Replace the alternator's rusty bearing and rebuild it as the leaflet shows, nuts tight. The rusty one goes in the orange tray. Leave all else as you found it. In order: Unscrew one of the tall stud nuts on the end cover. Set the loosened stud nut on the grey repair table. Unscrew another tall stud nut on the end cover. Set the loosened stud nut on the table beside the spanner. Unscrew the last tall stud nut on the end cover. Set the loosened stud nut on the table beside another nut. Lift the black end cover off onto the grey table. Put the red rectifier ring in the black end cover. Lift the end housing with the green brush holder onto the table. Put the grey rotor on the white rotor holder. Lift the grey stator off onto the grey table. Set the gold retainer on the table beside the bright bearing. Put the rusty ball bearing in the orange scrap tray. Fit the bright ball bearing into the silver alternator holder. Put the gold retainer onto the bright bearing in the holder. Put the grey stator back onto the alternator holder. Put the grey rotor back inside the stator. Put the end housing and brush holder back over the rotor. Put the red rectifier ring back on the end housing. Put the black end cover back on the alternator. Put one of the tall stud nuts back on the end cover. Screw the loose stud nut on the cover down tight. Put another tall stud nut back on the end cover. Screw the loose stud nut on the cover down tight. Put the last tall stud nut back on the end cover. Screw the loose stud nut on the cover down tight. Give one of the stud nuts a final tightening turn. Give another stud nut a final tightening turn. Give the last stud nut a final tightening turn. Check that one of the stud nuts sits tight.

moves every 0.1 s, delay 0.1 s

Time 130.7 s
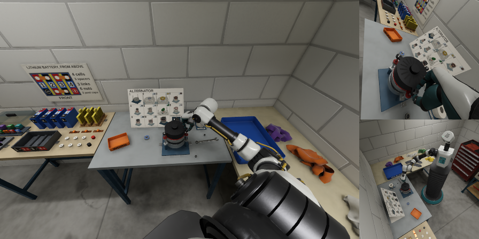C543 R510641385500600500439500579006t515532624i515561626m507544567r490540559l478539553e573613305 E463541

R499499500500556500500i500501500m500500502r500500502l501500502
R500499500500558500500t500499500m500499504l500500503
R499499499499559499500t500501500i500499500m499500506r500500505l501499504
R498499498499552499500t500505500i500495500m499500506r500501506l500500505
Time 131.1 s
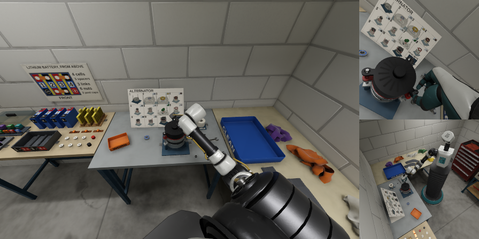C543 R511641385499600500513500599006t515531624i515562626m507544571r491540561l479539556e547629299 E463541

R498499497499542499500t501500500i501494500
R499499498500521499500t501500500i501494500
R499499499500497499500t501504499i501496499
R500499499499472499500t501510498i501491497m500500498r500500498l500500498
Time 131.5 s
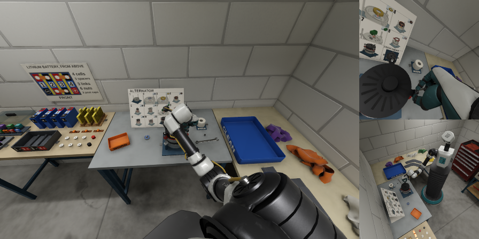C543 R511641385500600501544499590004t515532625i516558626m506544575r491541566l478539560e535630299 E463541

R500499499499454499500t501515496i502487495m500500497r500500497l501500497
R499498499500444500500t501516495i502486494m500500497
R499498499500442500500m500500497r499500497l501501497
R499498498500443500500m500500497r499500497
